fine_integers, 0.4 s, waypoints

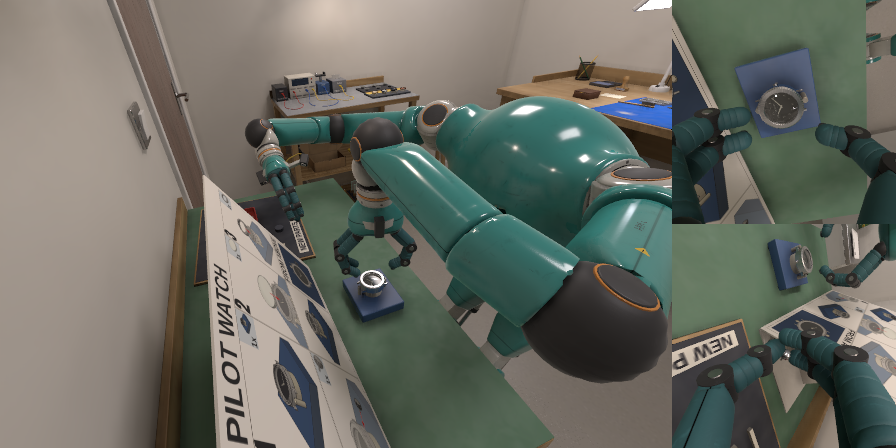R 522 -137 104, -10 84 -53, 19 54 82, 0, tips 0 -8 146, 12 4 144, -12 11 147. L 429 71 82, 0 1 -100, -96 29 0, 52, tips 0 34 132, 12 -35 135, -12 -35 135. Base. Camera 622 446 479, -26 -78 -57, -93 35 -5
52179,-13748,10400,-1862,-25990,-14094,0,0,-780,14562,1152,369,14447,-1151,1081,14702,42891,7142,8248,-18648,25256,82,5223,0,3450,13188,1152,-3487,13450,-1152,-3479,13480,0,0,0

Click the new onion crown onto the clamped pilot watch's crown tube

49801,-12181,12036,6886,-28866,-13100,0,0,-207,14324,1152,259,14459,-1151,60,14261,41443,14500,12109,-18673,25232,103,5509,0,3730,13434,1152,-3594,13585,-1152,-3582,13637,-5,-4,2
